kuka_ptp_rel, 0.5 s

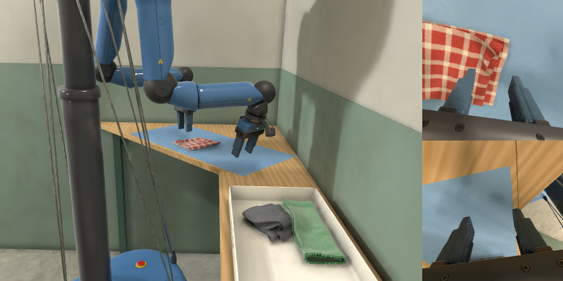R joints 9 -5 97 18 -102 -116, 377 -196 872, -11 33 -94, -95 -32 0, 57. L joints -4 -20 112 0 -91 18, 311 200 866, 1 0 -100, -25 97 0, 49. Torso joints 805. Base. Camera -195 -1195 1241, 40 87 -28, 91 -41 2

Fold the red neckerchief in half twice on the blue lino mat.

R: PTP_REL {A1 0.01, A2 -0.04, A3 0.06, A4 0.00, A5 0.00, A6 -0.01}
L: PTP_REL {A1 -2.47, A2 1.61, A3 1.00, A4 -0.17, A5 -2.73, A6 2.51}
L: GRIP(48.9)
